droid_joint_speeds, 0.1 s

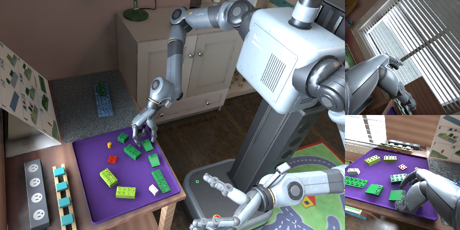R joints 34 64 -78 116 10 -36 109, 487 -97 27, -7 47 -88, 99 -7 -11, 24, tips 17 19 123, 26 74 125, 6 44 75, -13 40 67. L joints -31 32 1 130 -24 -11 149, 498 320 296, 78 -62 2, -62 -78 8, 96, tips 17 13 122, 29 -106 123, 6 -107 125, -18 -107 121. Torso joints 646. Base. Camera 731 543 849, -34 -63 -70, -92 38 10

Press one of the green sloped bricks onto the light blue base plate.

[-0.03, -0.03, 0.00, -0.04, -0.03, 0.01, 0.01, 0.75, 0.000, 0.000, 0.000, 0.000, 0.000, 0.000, 0.000, 0.000, 0.000, 0.000, 0.000, 0.000, 0.00, 0.00, 0.00, 0.00, 0.00, 0.00, 0.00, 0.00, 0.000, 0.000, 0.000, 0.000, 0.000, 0.000, 0.000, 0.000, 0.000, 0.000, 0.000, 0.000, 0.000, 0.000, 0.000, 0.00]
